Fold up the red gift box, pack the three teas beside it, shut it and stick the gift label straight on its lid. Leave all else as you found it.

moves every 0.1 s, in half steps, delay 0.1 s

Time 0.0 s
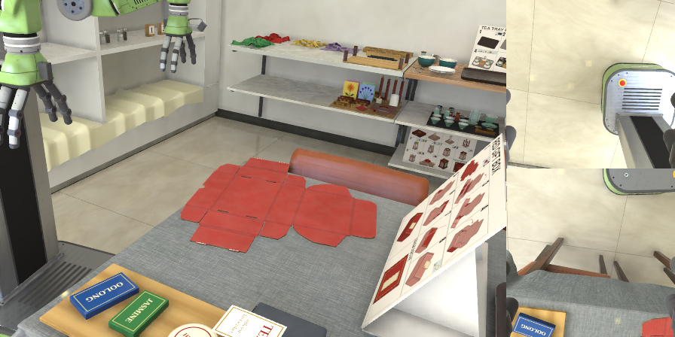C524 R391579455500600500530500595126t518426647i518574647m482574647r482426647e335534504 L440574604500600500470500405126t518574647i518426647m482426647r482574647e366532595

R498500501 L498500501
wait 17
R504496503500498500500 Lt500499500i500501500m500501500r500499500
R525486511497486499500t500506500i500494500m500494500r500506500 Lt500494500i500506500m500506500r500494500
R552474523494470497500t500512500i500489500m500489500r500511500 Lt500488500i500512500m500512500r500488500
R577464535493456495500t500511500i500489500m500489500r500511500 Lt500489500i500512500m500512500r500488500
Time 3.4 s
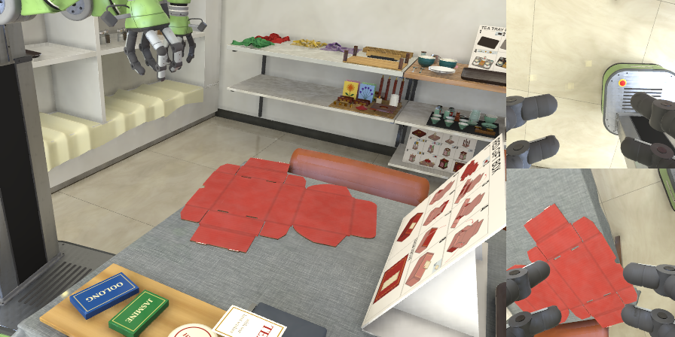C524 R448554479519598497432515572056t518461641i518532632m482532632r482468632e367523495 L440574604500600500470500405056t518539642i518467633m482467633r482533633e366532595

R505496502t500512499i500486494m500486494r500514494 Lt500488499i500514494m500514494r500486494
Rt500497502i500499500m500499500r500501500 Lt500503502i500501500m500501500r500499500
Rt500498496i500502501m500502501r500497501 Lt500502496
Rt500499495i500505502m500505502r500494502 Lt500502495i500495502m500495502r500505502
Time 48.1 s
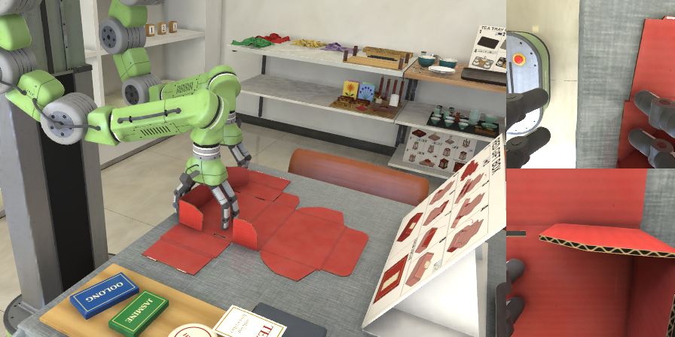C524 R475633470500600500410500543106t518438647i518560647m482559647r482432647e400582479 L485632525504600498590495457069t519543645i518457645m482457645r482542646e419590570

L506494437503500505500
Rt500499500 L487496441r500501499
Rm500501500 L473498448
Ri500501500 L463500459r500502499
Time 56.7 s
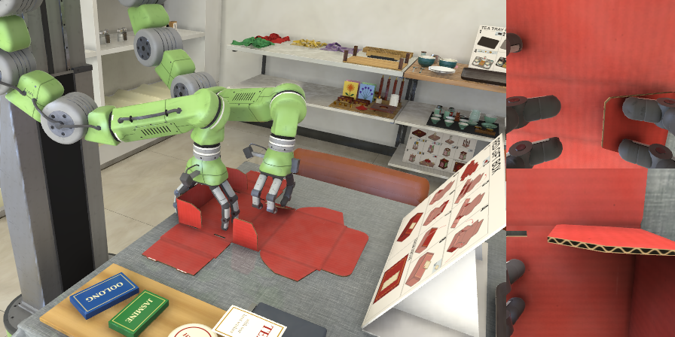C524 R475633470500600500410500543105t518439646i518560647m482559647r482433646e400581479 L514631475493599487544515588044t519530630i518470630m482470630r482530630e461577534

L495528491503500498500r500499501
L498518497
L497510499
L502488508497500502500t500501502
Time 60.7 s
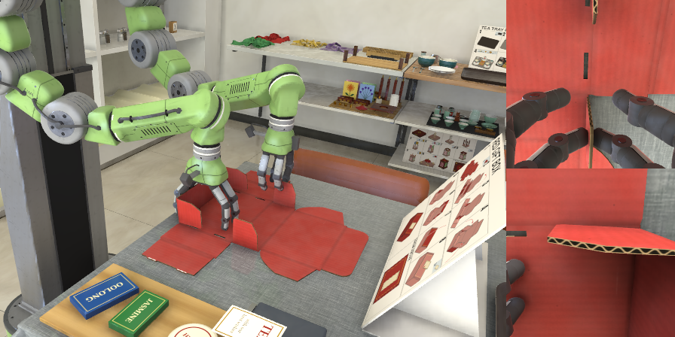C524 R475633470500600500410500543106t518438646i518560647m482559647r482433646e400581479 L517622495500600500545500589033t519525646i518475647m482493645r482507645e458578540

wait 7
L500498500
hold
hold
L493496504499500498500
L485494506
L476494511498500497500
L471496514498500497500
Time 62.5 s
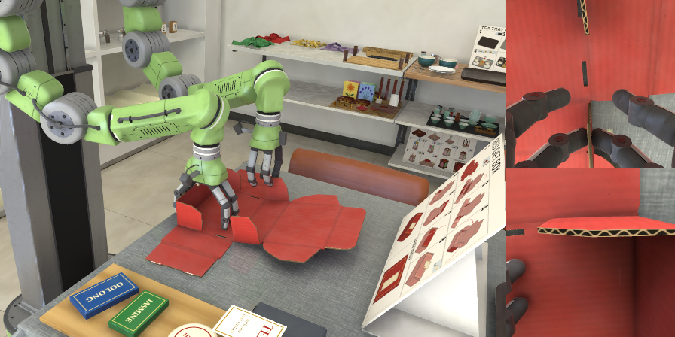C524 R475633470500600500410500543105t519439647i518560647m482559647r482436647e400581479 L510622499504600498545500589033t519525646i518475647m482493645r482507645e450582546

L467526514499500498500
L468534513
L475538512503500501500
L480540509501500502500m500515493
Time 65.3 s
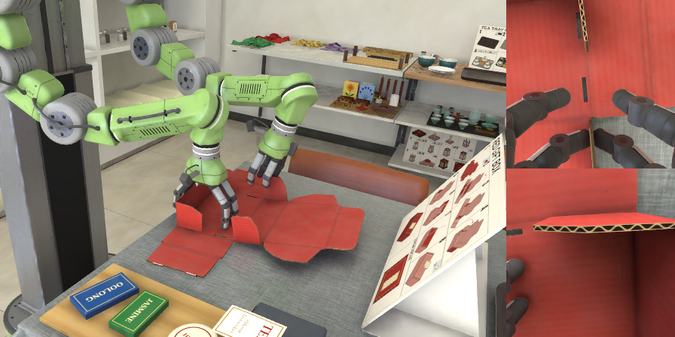C524 R475633470500600501410500543106t519438647i518560647m482559647r482436647e400582479 L509623499475596512545500589033t519525646i518475647m482494643r482509645e463568537

Lm500491499r500508498
Lm500486502r500513501
Lm500489503r500510502
Lm500493503r500507503
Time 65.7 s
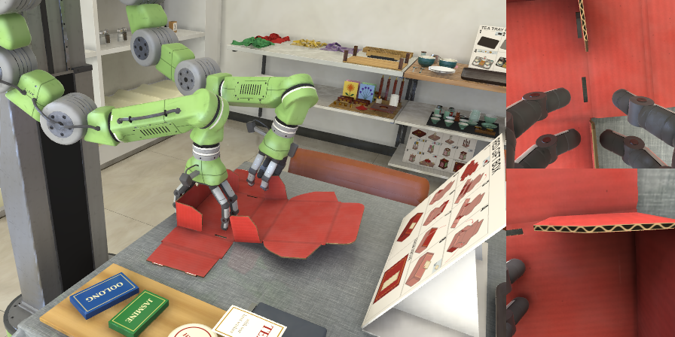C524 R475633470500600501410500543105t519439647i518560647m482559647r482436647e400582479 L509623499475596512545500589033t519525646i518475647m482482643r482518643e463568537

Lr500502502
Lm500500501
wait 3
L500502500
L500504500
hold
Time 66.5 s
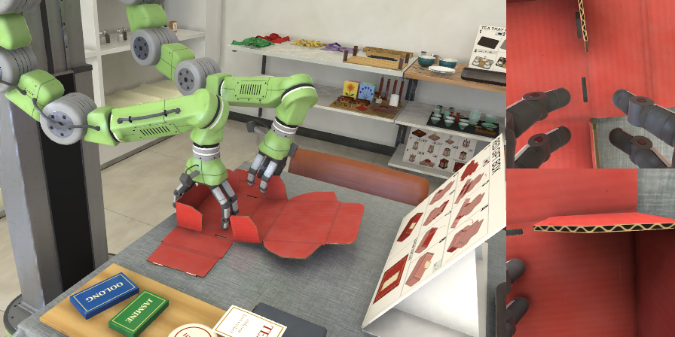C524 R475633470500600501410500543105t519439647i518560647m482559647r482436647e400582479 L509624499475596512545500589034t519525646i518475647m482475646r482525646e463568537

L502502499
hold
hold
L504492500503492505500
L509484500505486513500
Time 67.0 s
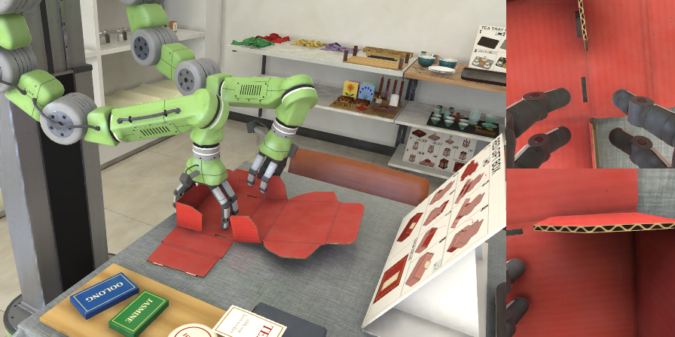C524 R475633470500600501410500543105t519439647i518560647m482559647r482436647e400582479 L509624499475596512545500589034t519525646i518475647m482475646r482525646e463569537

L511480499506482515500
L509484500506482515500
L506488499
L503496501502496503500
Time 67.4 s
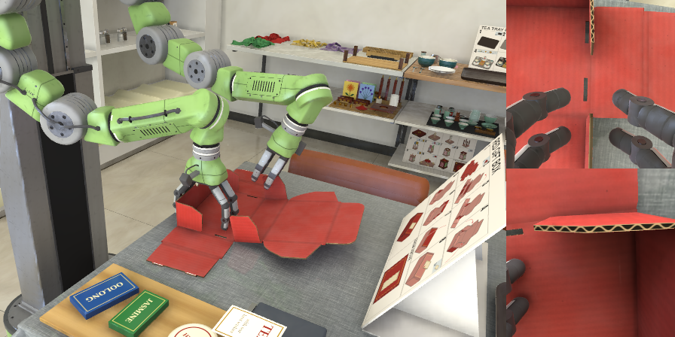C524 R475633470500600501410500543105t519439647i518560647m482559647r482436647e400582479 L510620499464592513533500594034t519525646i518475647m482475646r482525646e469562535

L500500500
hold
Lm500508500r500490501
Lm500510501r500491501
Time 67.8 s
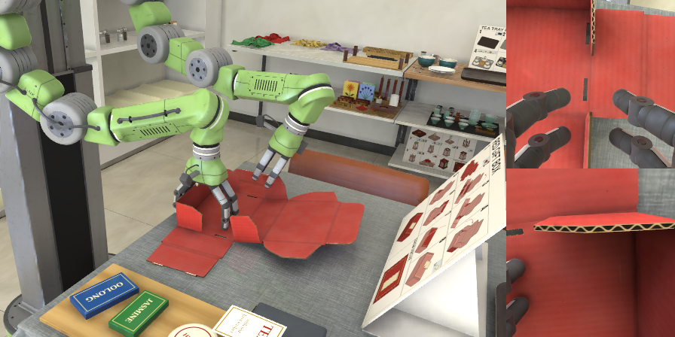C524 R475633470500600501410500543105t519439647i518560647m482559647r482436647e400582479 L510620499463592513533500595034t519525646i518475647m482476646r482524646e470561534

Lm500510501r500490501
Lm500508500r500492500
hold
Lr500497499
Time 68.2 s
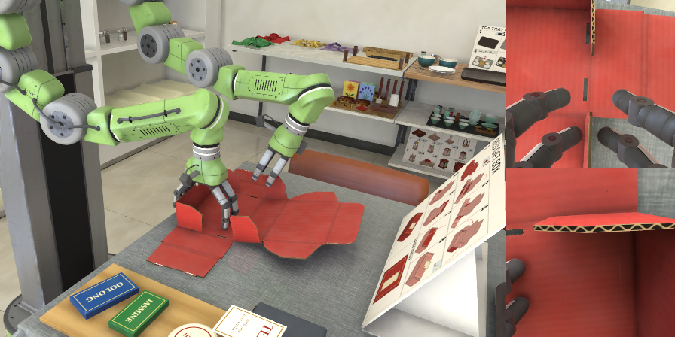C524 R475633470500600501410500543105t519439647i518560647m482559647r482436647e400582479 L510620499463592513533500595034t519525646i518475647m482487647r482513647e470561535

hold
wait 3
Lm500515493r500485493
Lm500518492r500483492
Lm500517491r500483491
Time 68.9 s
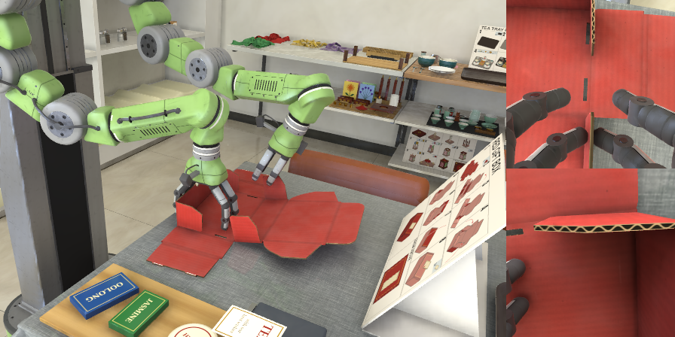C524 R475633470500600501410500543105t519439647i518560647m482559647r482436647e400582479 L510620499463592513533500595033t519525646i518475647m482492645r482507645e470561535

Lm500517491r500483491
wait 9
L494500501497500490500
L489500504494500481500e454528524
Re512496498 L479502507491500471500e431540536
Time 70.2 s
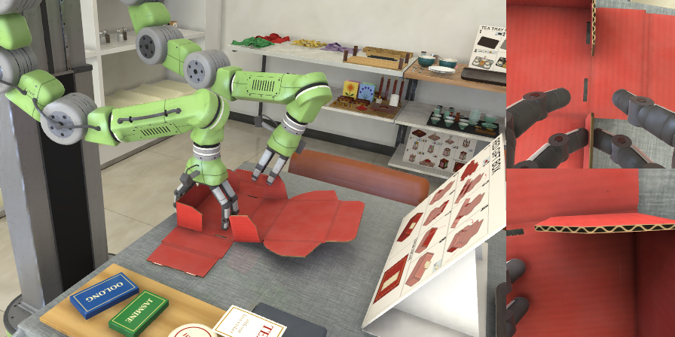C524 R475632470500600501410500543105t519439647i518560647m482559647r482436647e400582479 L510620499467594511533500595033t519525646i518475647m482493645r482507644e469562535

L474504508487500464500e417550544
L471506509485500458500e409560551
L471510509486500455500e405562556
L473514508484500456500
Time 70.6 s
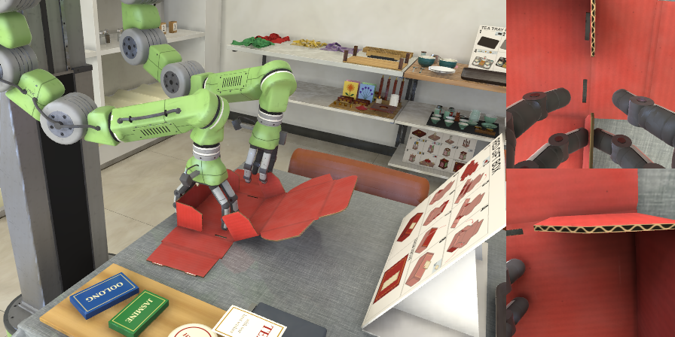C524 R475633470500600501410500543105t519438647i518560647m482559647r482436647e400581479 L505621501494600502533500594033t519525646i518475647m482493645r482507644e452573544

L473516508485500458500
L473518508485500458500
L474520508486500459500
L479520507488500466500
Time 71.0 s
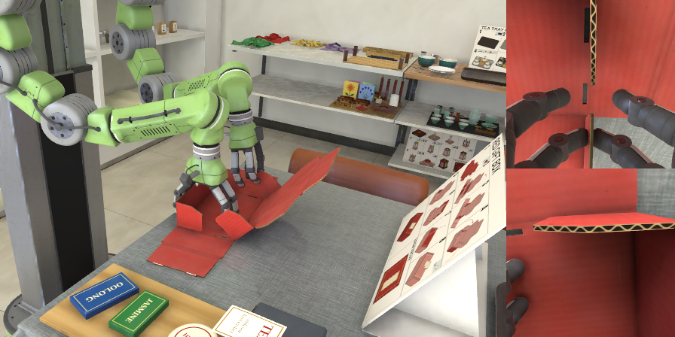C524 R475633470500600501410500543106t519438647i518560647m482559647r482436647e400582479 L502623502522597492533500594033t519525646i518475647m482493645r482507644e434585557

L484518504492500473500
L490512503496500484500
hold
L498506501
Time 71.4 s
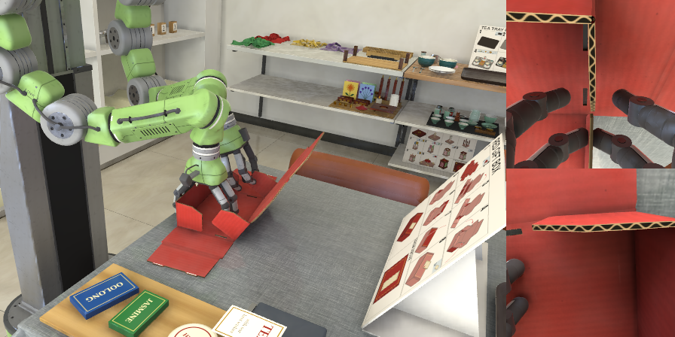C524 R475633470500600501410500543106t519438647i518560647m482559647r482436647e400582479 L499626503542590485533500595033t519525646i518475647m482493645r482507644e423590566

hold
L498506501
L495510503
L490514503503500505500
L489516504504500511500
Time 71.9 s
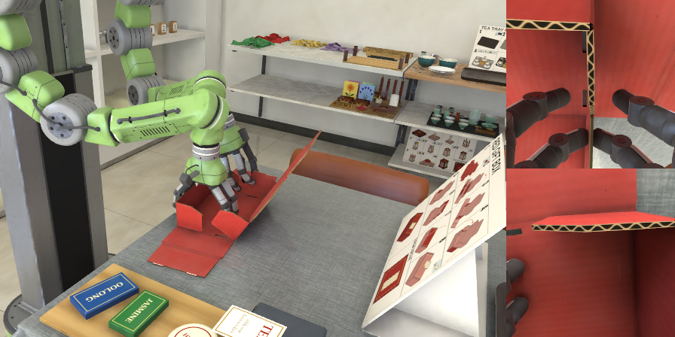C524 R475633470500600501410500543106t519438647i518560647m482559647r482436647e400582479 L499626503542590485533500595033t519525646i518475647m482493645r482507644e422590567

L489518504508500518500
L490518503509500525500
L490518503511500528500
L492518502511500528500
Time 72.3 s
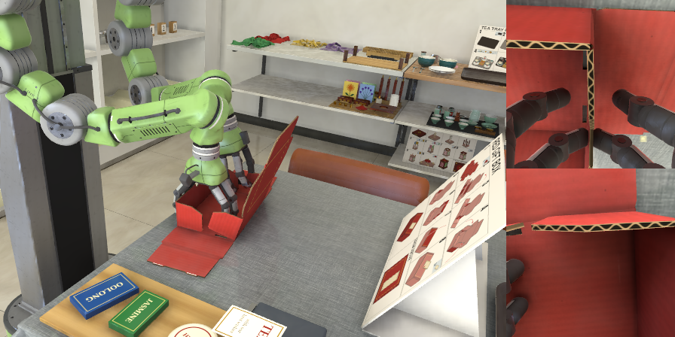C524 R475633470500600501410500543106t519438647i518560647m482559647r482435647e400582479 L496628504530595489533501595033t519525646i518475647m482493645r482507644e425589564

L495518503509500525500
L497514502505500518500
hold
hold
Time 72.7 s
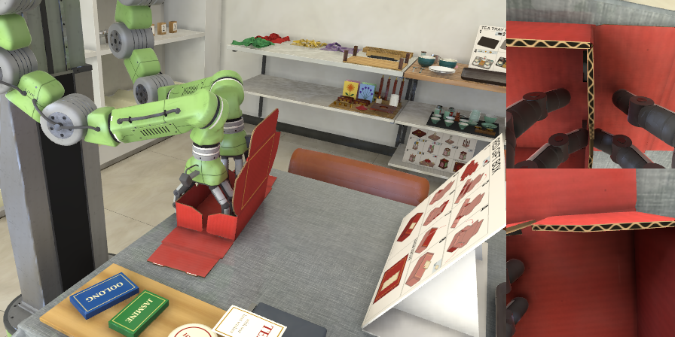C524 R475633470500600501410500543106t519438647i518560647m482559647r482435647e400582479 L495630504518598493533501595033t519525646i518475647m482493644r482507644e430587560

hold
R496516500
R496510500 L500508500
R496508500 L503508501504502503500
L504508500504504503500
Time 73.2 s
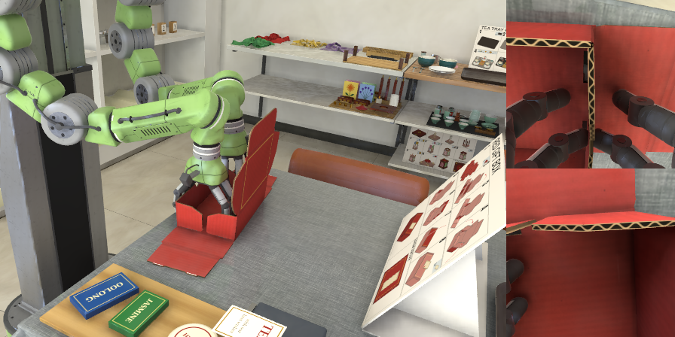C524 R475632470499600501410499543106t519437647i518560647m482559647r482435647e400582479 L495630504517598493533501595033t519525646i518475647m482493644r482507644e430587560

L509508500502506503500
L513508499501508502500
L515508498501510502500
L515508498502510503500
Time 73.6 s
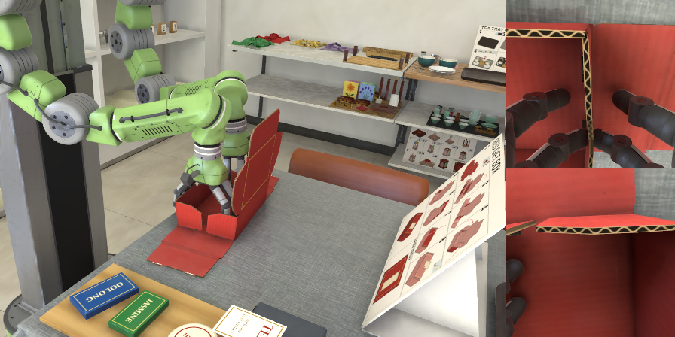C524 R475632470498600501410498543107t518437647i518560647m482559647r482433646e401581479 L497630504517598493537500593033t519525646i518475647m482493644r482507644e431587559

L515508498502510503500
L514508497501510502500
L514508497501508502500
R494512501 L511510499503506501500
